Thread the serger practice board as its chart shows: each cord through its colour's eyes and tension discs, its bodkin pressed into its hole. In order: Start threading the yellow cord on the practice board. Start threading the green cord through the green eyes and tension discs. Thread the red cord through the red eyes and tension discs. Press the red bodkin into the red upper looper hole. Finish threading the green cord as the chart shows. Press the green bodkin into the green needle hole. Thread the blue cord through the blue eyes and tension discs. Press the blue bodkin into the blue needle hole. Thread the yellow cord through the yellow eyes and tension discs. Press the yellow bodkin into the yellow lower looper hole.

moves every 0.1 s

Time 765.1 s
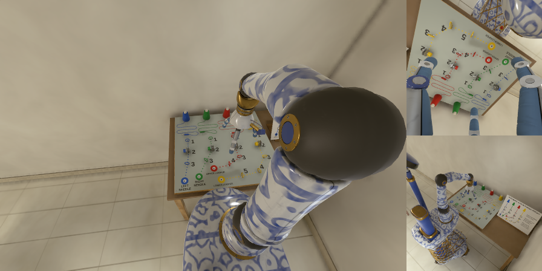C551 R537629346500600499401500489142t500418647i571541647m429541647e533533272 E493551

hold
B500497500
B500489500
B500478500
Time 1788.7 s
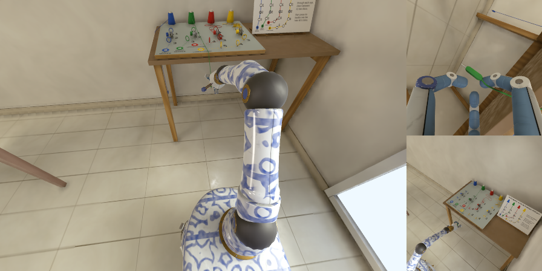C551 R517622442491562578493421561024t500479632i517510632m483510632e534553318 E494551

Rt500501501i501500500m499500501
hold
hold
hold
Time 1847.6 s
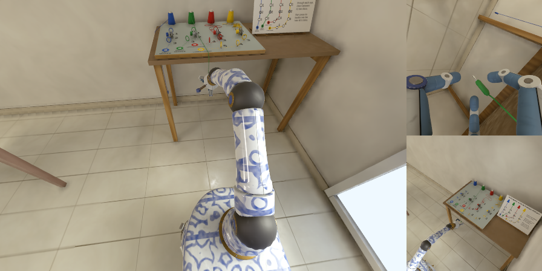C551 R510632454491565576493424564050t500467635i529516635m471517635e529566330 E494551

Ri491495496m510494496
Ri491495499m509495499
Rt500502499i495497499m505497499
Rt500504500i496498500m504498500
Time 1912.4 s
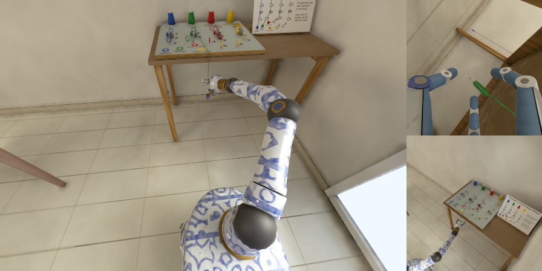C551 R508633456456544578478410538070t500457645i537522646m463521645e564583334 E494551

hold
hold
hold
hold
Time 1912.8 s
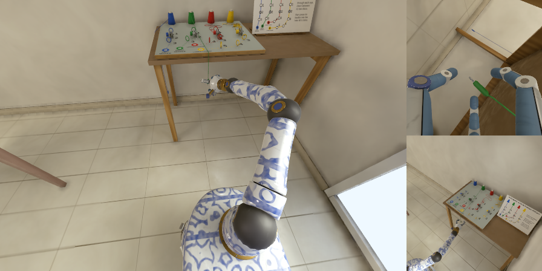C551 R508633456456544578478410538070t500457645i537522646m463521645e564583334 E494551

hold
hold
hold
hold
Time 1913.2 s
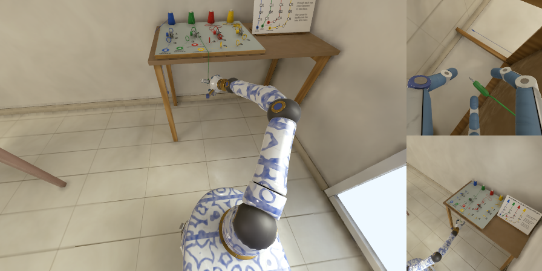C551 R508633456456544578478410538070t500457645i537522646m463521645e564583334 E494551

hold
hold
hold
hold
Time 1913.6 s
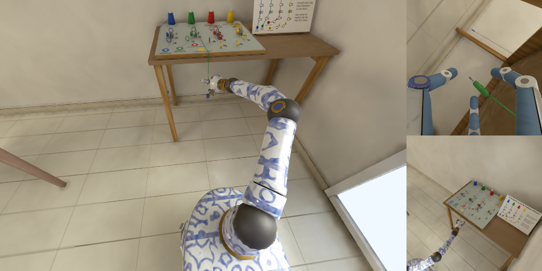C551 R508633456456544578478410538070t500457645i537522646m463521645e564583334 E494551

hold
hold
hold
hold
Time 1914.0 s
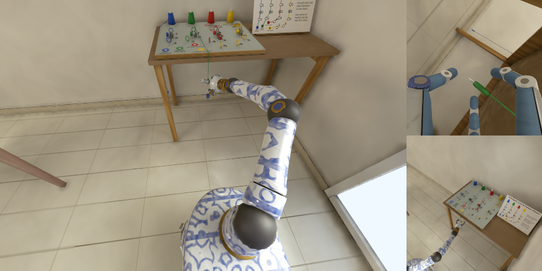C551 R508633456456544578478410538070t500457645i537522646m463521645e564583334 E494551

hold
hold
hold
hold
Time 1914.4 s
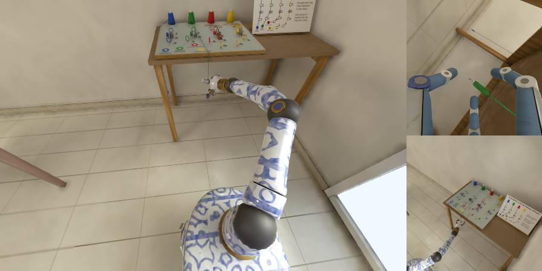C551 R508633456456544578478410538070t500457645i537522646m463521645e564583334 E494551

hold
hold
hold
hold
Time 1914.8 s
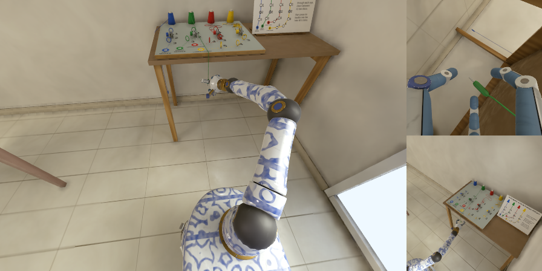C551 R508633456456544578478410538070t500457645i537522646m463521645e564583334 E494551

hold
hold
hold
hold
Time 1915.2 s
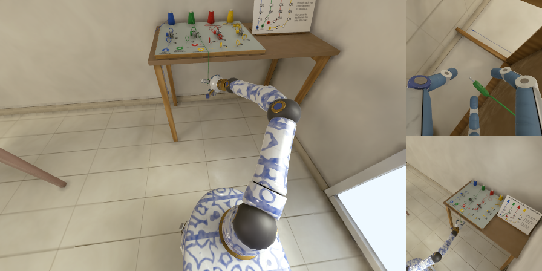C551 R508633456456544578478410538070t500457645i537522646m463521645e564583334 E494551

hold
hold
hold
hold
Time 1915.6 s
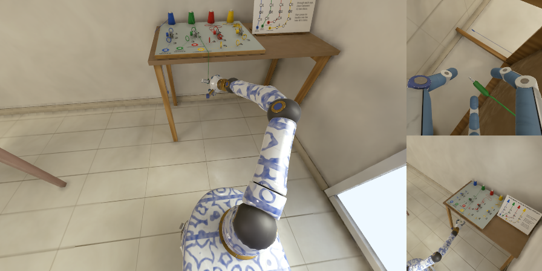C551 R508633456456544578478410538070t500457645i537522646m463521645e564583334 E494551

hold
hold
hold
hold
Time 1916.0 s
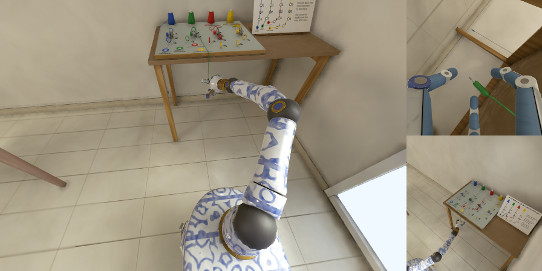C551 R508633456456544578478410538070t500457645i537522646m463521645e564583334 E494551

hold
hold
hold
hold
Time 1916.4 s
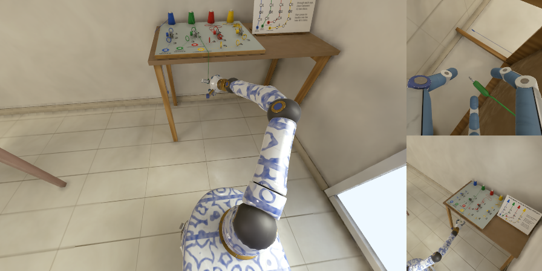C551 R508633456456544578478410538070t500457645i537522646m463521645e564583334 E494551

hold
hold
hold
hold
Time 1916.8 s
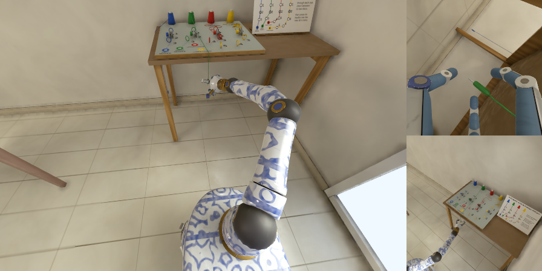C551 R508633456456544578478410538070t500457645i537522646m463521645e564583334 E494551

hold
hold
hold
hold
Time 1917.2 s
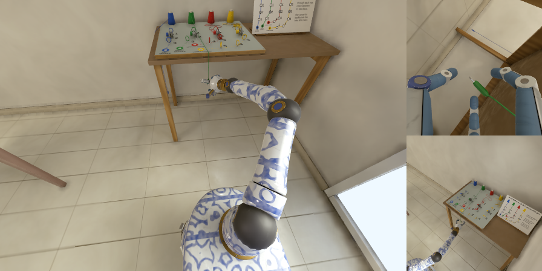C551 R508633456456544578478410538070t500457645i537522646m463521645e564583334 E494551

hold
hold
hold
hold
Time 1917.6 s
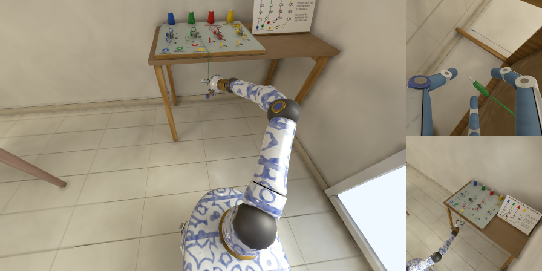C551 R508633456456544578478410538070t500457645i537522646m463521645e564583334 E494551

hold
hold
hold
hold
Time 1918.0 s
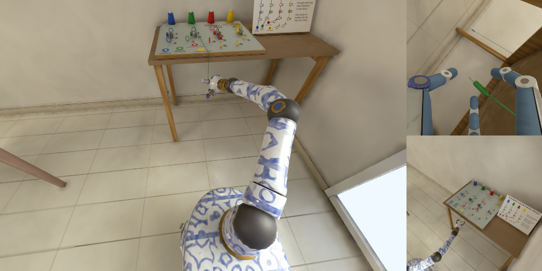C551 R508633456456544578478410538070t500457645i537522646m463521645e564583334 E494551

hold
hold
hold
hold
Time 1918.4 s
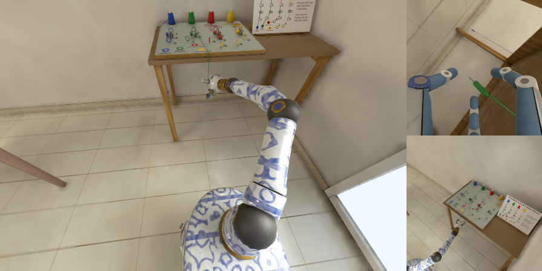C551 R508633456456544578478410538070t500457645i537522646m463521645e564583334 E494551

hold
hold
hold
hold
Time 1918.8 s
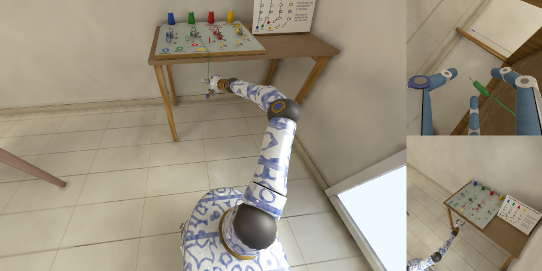C551 R508633456456544578478410538070t500457645i537522646m463521645e564583334 E494551

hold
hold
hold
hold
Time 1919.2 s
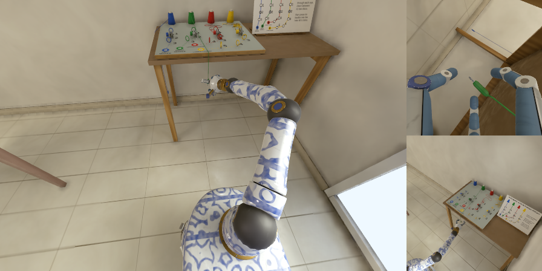C551 R508633456456544578478410538070t500457645i537522646m463521645e564583334 E494551

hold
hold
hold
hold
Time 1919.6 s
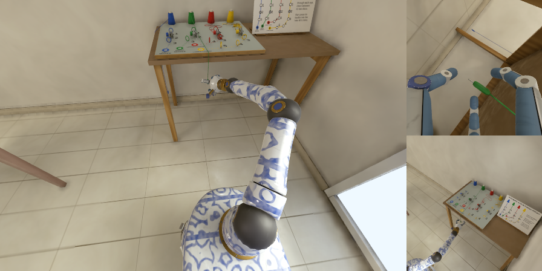C551 R508633456456544578478410538070t500457645i537522646m463521645e564583334 E494551

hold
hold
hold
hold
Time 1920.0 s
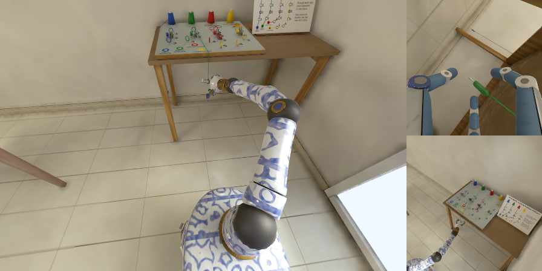C551 R508633456456544578478410538070t500457645i537522646m463521645e564583334 E494551

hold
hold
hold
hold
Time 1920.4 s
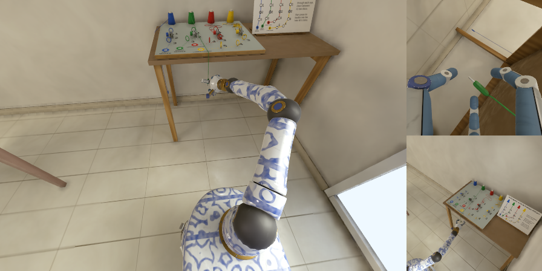C551 R508633456456544578478410538070t500457645i537522646m463521645e564583334 E494551

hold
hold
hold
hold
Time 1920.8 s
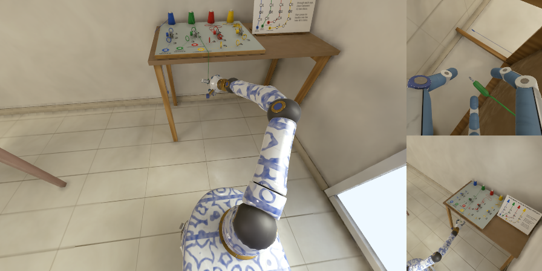C551 R508633456456544578478410538070t500457645i537522646m463521645e564583334 E494551

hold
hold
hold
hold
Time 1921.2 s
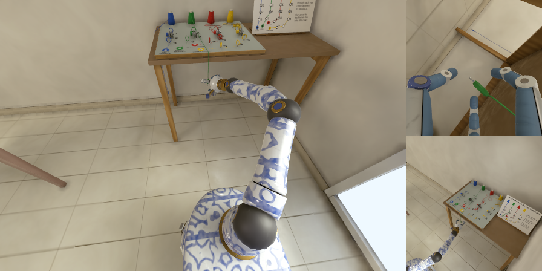C551 R508633456456544578478410538070t500457645i537522646m463521645e564583334 E494551

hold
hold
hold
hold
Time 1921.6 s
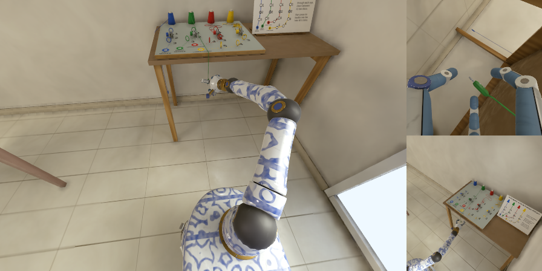C551 R508633456456544578478410538070t500457645i537522646m463521645e564583334 E494551

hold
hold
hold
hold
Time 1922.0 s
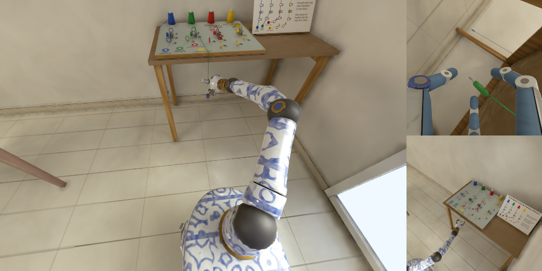C551 R508633456456544578478410538070t500457645i537522646m463521645e564583334 E494551

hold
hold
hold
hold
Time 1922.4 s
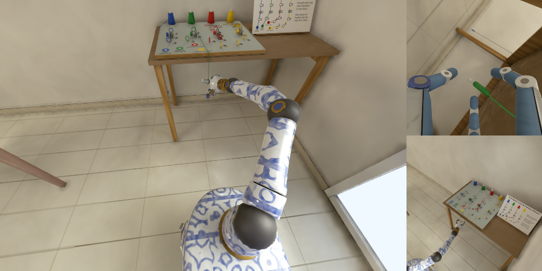C551 R508633456456544578478410538070t500457645i537522646m463521645e564583334 E494551

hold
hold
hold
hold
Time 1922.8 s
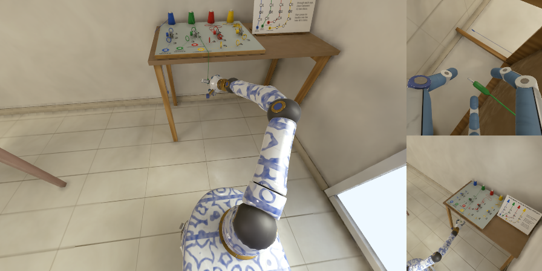C551 R508633456456544578478410538070t500457645i537522646m463521645e564583334 E494551

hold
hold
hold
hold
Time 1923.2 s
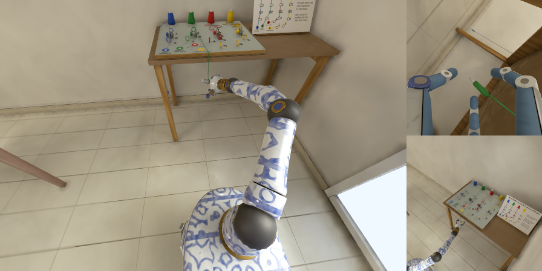C551 R508633456456544578478410538070t500457645i537522646m463521645e564583334 E494551

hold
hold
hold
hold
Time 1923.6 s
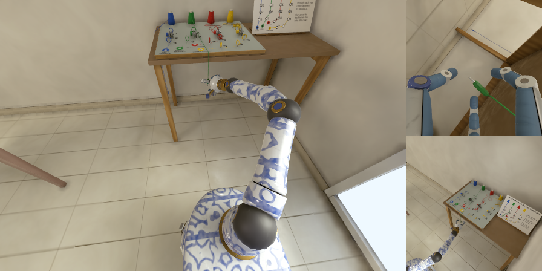C551 R508633456456544578478410538070t500457645i537522646m463521645e564583334 E494551

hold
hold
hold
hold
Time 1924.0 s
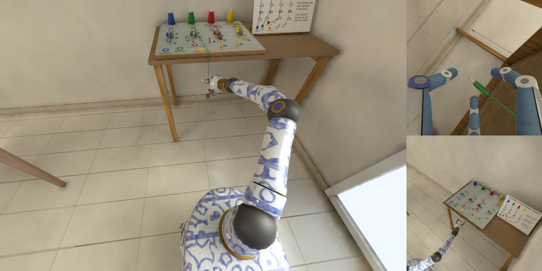C551 R508633456456544578478410538070t500457645i537522646m463521645e564583334 E494551

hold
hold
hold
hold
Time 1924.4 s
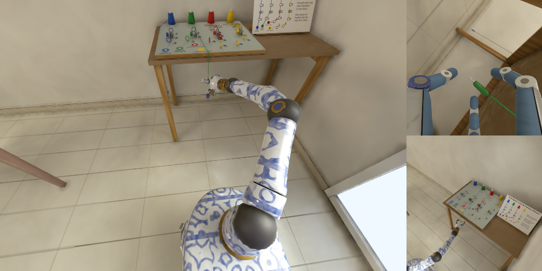C551 R508633456456544578478410538070t500457645i537522646m463521645e564583334 E494551

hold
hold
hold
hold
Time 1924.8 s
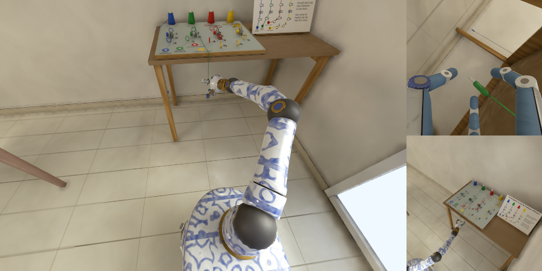C551 R508633456456544578478410538070t500457645i537522646m463521645e564583334 E494551

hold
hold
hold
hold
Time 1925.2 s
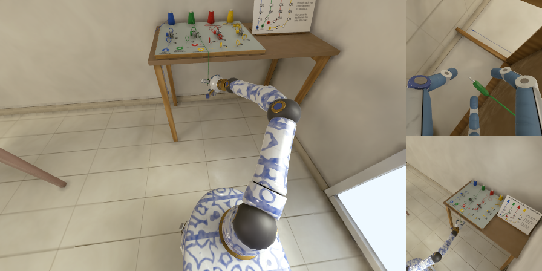C551 R508633456456544578478410538070t500457645i537522646m463521645e564583334 E494551

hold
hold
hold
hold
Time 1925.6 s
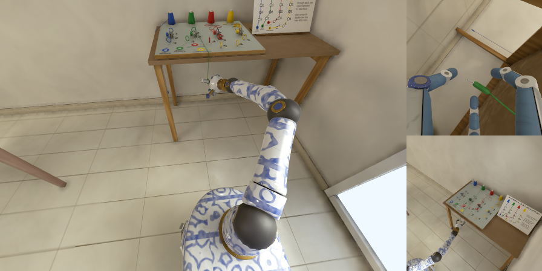C551 R508633456456544578478410538070t500457645i537522646m463521645e564583334 E494551

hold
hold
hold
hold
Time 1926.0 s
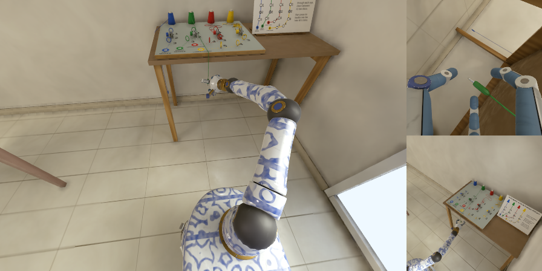C551 R508633456456544578478410538070t500457645i537522646m463521645e564583334 E494551

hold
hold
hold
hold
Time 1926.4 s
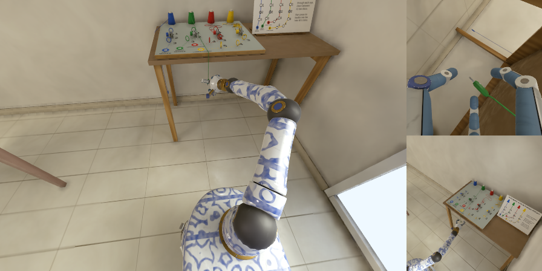C551 R508633456456544578478410538070t500457645i537522646m463521645e564583334 E494551

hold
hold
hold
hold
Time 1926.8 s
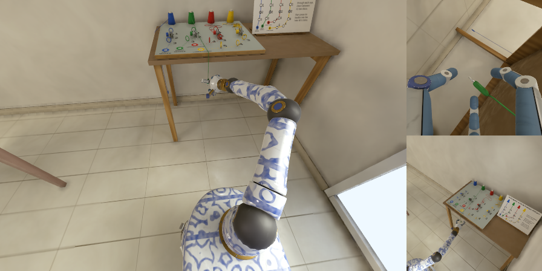C551 R508633456456544578478410538070t500457645i537522646m463521645e564583334 E494551

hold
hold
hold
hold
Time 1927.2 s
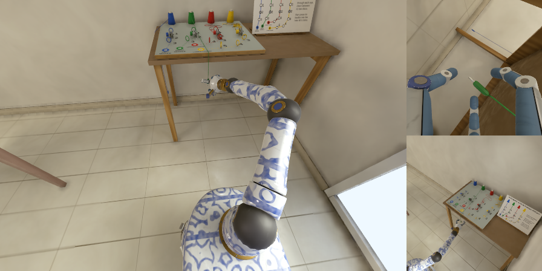C551 R508633456456544578478410538070t500457645i537522646m463521645e564583334 E494551

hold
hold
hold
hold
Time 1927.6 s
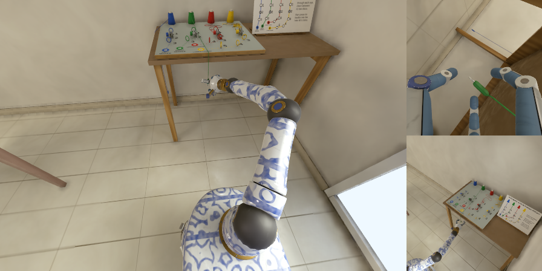C551 R508633456456544578478410538070t500457645i537522646m463521645e564583334 E494551

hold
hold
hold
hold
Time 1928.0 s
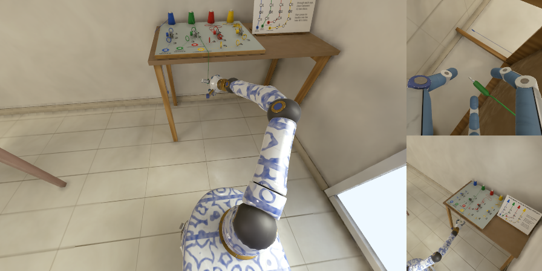C551 R508633456456544578478410538070t500457645i537522646m463521645e564583334 E494551

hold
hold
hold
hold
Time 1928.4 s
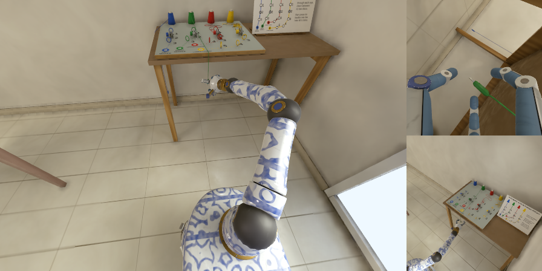C551 R508633456456544578478410538070t500457645i537522646m463521645e564583334 E494551

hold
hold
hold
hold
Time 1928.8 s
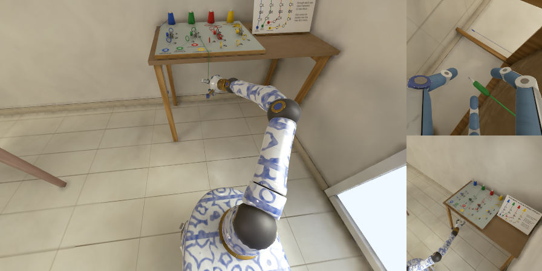C551 R508633456456544578478410538070t500457645i537522646m463521645e564583334 E494551

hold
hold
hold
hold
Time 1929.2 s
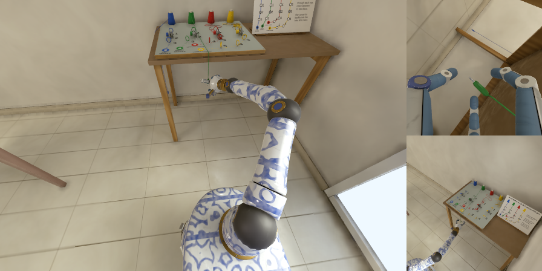C551 R508633456456544578478410538070t500457645i537522646m463521645e564583334 E494551

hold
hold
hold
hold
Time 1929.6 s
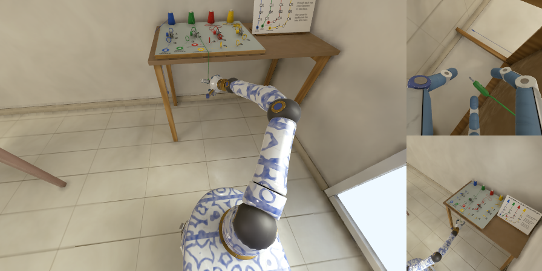C551 R508633456456544578478410538070t500457645i537522646m463521645e564583334 E494551

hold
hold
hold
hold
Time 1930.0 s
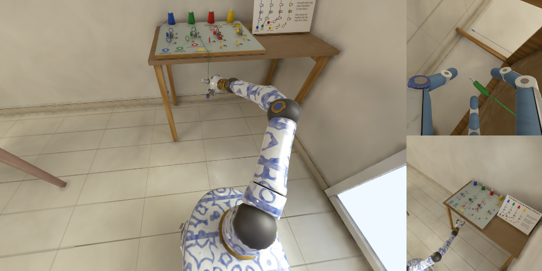C551 R508633456456544578478410538070t500457645i537522646m463521645e564583334 E494551

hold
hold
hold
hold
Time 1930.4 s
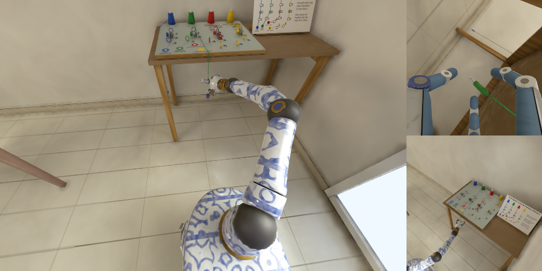C551 R508633456456544578478410538070t500457645i537522646m463521645e564583334 E494551

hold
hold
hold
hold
